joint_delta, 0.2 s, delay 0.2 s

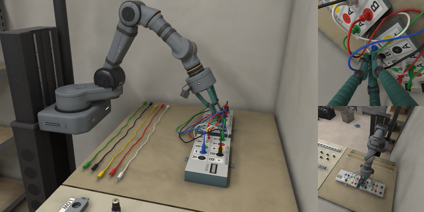R joints -36 43 17 112 -2 22 -104, 661 39 908, 52 -4 -85, -85 3 -52, 8. Torso joints 641. Base. Camera 670 -971 1340, -23 90 -36, 97 25 1

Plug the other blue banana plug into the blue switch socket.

R499500506507507484501492
